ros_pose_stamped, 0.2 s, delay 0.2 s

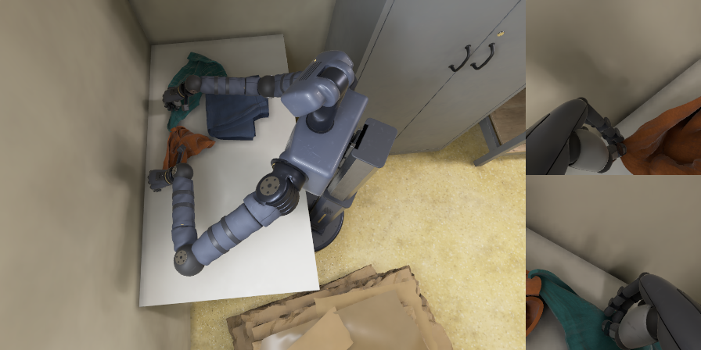R 725 -18 836, 15 7 -99, 92 36 17, 3, tips 16 37 124, 21 57 125, 4 54 124, -13 50 121, -27 53 109. L 551 309 880, 18 3 -98, -89 -43 -18, 0, tips 19 -38 124, 21 -52 126, 8 -52 126, -12 -47 122, -28 -49 109. Base. Camera -16 444 2025, 17 -28 -94, -89 -46 -2
right_pose: {position: {x: 0.7251, y: -0.0183, z: 0.8362}, orientation: {x: 0.559, y: 0.825, z: 0.073, w: 0.043}}
right_gripper: {position: 0.0034}
right_thumb: {thumb_x: 0.0158, thumb_y: 0.0370, thumb_z: 0.1241}
right_index: {index_x: 0.0209, index_y: 0.0567, index_z: 0.1250}
right_middle: {middle_x: 0.0045, middle_y: 0.0542, middle_z: 0.1242}
right_ring: {ring_x: -0.0125, ring_y: 0.0504, ring_z: 0.1214}
right_little: {little_x: -0.0273, little_y: 0.0532, little_z: 0.1090}
left_pose: {position: {x: 0.5506, y: 0.3087, z: 0.8801}, orientation: {x: -0.842, y: 0.531, z: -0.070, w: 0.061}}
left_gripper: {position: 0.0000}
left_thumb: {thumb_x: 0.0186, thumb_y: -0.0384, thumb_z: 0.1243}
left_index: {index_x: 0.0213, index_y: -0.0517, index_z: 0.1261}
left_middle: {middle_x: 0.0082, middle_y: -0.0519, middle_z: 0.1259}
left_ring: {ring_x: -0.0121, ring_y: -0.0474, ring_z: 0.1218}
left_little: {little_x: -0.0280, little_y: -0.0492, little_z: 0.1091}
base: {forward: 0.0000, left: 0.0000, turn_left: 0.000}

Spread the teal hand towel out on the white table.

right_pose: {position: {x: 0.7203, y: -0.0090, z: 0.8534}, orientation: {x: 0.562, y: 0.826, z: 0.041, w: 0.005}}
right_gripper: {position: 0.0080}
right_thumb: {thumb_x: 0.0146, thumb_y: 0.0338, thumb_z: 0.1241}
right_index: {index_x: 0.0209, index_y: 0.0597, index_z: 0.1250}
right_middle: {middle_x: 0.0044, middle_y: 0.0597, middle_z: 0.1255}
right_ring: {ring_x: -0.0126, ring_y: 0.0597, ring_z: 0.1215}
right_little: {little_x: -0.0273, little_y: 0.0612, little_z: 0.1090}
left_pose: {position: {x: 0.5565, y: 0.2995, z: 0.8776}, orientation: {x: -0.842, y: 0.531, z: -0.070, w: 0.061}}
left_thumb: {thumb_x: 0.0220, thumb_y: -0.0813, thumb_z: 0.0981}
left_index: {index_x: 0.0182, index_y: -0.0245, index_z: 0.1117}
left_middle: {middle_x: 0.0048, middle_y: -0.0380, middle_z: 0.1182}
left_ring: {ring_x: -0.0121, ring_y: -0.0473, ring_z: 0.1218}
left_little: {little_x: -0.0277, little_y: -0.0499, little_z: 0.1091}
base: {forward: -0.0001, left: 0.0000, turn_left: 0.000}
